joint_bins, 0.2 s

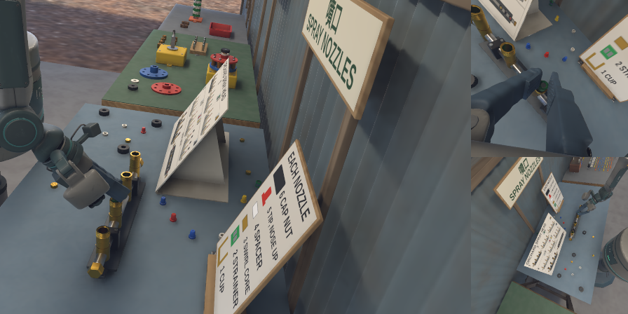R joints 69 58 115 91 46 1, 370 -378 938, 70 18 -69, 34 -93 11, 15. Torso joints 373. Base. Camera 349 -1113 1460, 29 83 -48, 96 -24 16

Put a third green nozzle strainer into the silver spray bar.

128 128 128 128 128 128 71 128 128 128 128
